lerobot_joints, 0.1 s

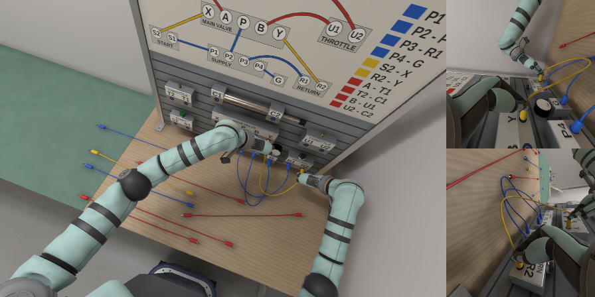R joints 55 38 3 68 98 -100 -66, 666 -312 88, 57 -4 -82, 0 100 -5, 0, tips 13 34 105, 14 43 106, 6 37 53. L joints 87 13 -38 57 85 -57 -41, 668 -134 195, 58 -24 -78, 6 97 -24, 0, tips 13 -37 105, 14 -44 106, 6 -38 53. Torso joints 182. Base. Camera 256 -41 809, 50 7 -86, 31 -94 11
{"right_j1.pos": 54.6, "right_j2.pos": 38.2, "right_j3.pos": 3.0, "right_j4.pos": 68.5, "right_j5.pos": 98.1, "right_j6.pos": -99.6, "right_j7.pos": -66.3, "right_grip.pos": 0, "right_thumb_x.pos": 12.8, "right_thumb_y.pos": 33.9, "right_thumb_z.pos": 105.4, "right_index_x.pos": 14.5, "right_index_y.pos": 43.0, "right_index_z.pos": 105.5, "right_middle_x.pos": 5.6, "right_middle_y.pos": 37.3, "right_middle_z.pos": 53.3, "left_j1.pos": 87.0, "left_j2.pos": 13.1, "left_j3.pos": -37.6, "left_j4.pos": 57.0, "left_j5.pos": 85.3, "left_j6.pos": -57.4, "left_j7.pos": -40.7, "left_grip.pos": 0, "left_thumb_x.pos": 13.0, "left_thumb_y.pos": -37.1, "left_thumb_z.pos": 105.2, "left_index_x.pos": 14.3, "left_index_y.pos": -44.2, "left_index_z.pos": 105.8, "left_middle_x.pos": 5.6, "left_middle_y.pos": -37.6, "left_middle_z.pos": 53.5, "t1.pos": 181.8, "forward.pos": 0.0, "left.pos": 0.0, "turn_left.pos": 0.0}

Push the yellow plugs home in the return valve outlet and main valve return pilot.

{"right_j1.pos": 57.3, "right_j2.pos": 37.3, "right_j3.pos": 2.7, "right_j4.pos": 63.0, "right_j5.pos": 96.7, "right_j6.pos": -98.4, "right_j7.pos": -69.6, "right_grip.pos": 0, "right_thumb_x.pos": 15.7, "right_thumb_y.pos": 61.9, "right_thumb_z.pos": 92.4, "right_index_x.pos": 19.4, "right_index_y.pos": 17.0, "right_index_z.pos": 91.5, "right_middle_x.pos": 5.6, "right_middle_y.pos": 38.2, "right_middle_z.pos": 53.0, "left_j1.pos": 88.5, "left_j2.pos": 11.2, "left_j3.pos": -36.3, "left_j4.pos": 50.3, "left_j5.pos": 87.4, "left_j6.pos": -56.5, "left_j7.pos": -46.5, "left_grip.pos": 0, "left_thumb_x.pos": 16.1, "left_thumb_y.pos": -66.5, "left_thumb_z.pos": 90.7, "left_index_x.pos": 19.8, "left_index_y.pos": -14.4, "left_index_z.pos": 89.2, "left_middle_x.pos": 5.6, "left_middle_y.pos": -37.9, "left_middle_z.pos": 52.8, "t1.pos": 181.7, "forward.pos": 0.0, "left.pos": 0.0, "turn_left.pos": 0.0}
